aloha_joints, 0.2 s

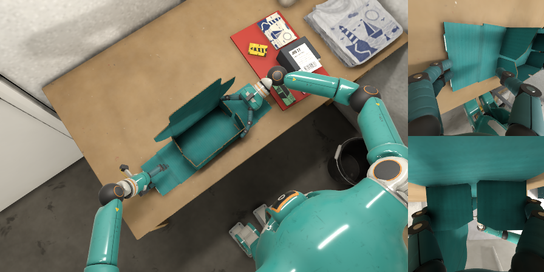R joints 54 53 -45 85 -54 55 10, 506 -87 42, 1 90 -44, -100 1 0, 126, tips 0 -85 139, 12 83 141, -12 86 138. L joints 88 80 -92 94 -47 49 -77, 493 251 49, 2 -56 -83, 3 -83 56, 77, tips 0 45 145, 12 -49 147, -12 -49 146. Torso joints 448. Base. Camera 289 199 1112, 20 -15 -97, -61 -79 0
[1.540, 1.389, -1.609, 1.633, -0.827, 0.860, -1.352, 0.61, 0.000, 0.045, 0.145, 0.012, -0.049, 0.147, -0.012, -0.049, 0.146, 0.938, 0.922, -0.783, 1.475, -0.945, 0.952, 0.180, 1.00, 0.000, -0.085, 0.139, 0.012, 0.083, 0.141, -0.012, 0.086, 0.138, 0.448, 0.000, 0.000, 0.000]

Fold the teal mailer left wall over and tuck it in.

[1.501, 1.410, -1.555, 1.625, -0.736, 0.878, -1.426, 0.50, 0.000, 0.045, 0.145, 0.012, -0.044, 0.147, -0.012, -0.044, 0.147, 0.935, 0.919, -0.784, 1.474, -0.946, 0.949, 0.176, 1.00, 0.000, -0.066, 0.147, 0.012, 0.063, 0.149, -0.012, 0.077, 0.143, 0.448, 0.000, 0.000, 0.000]
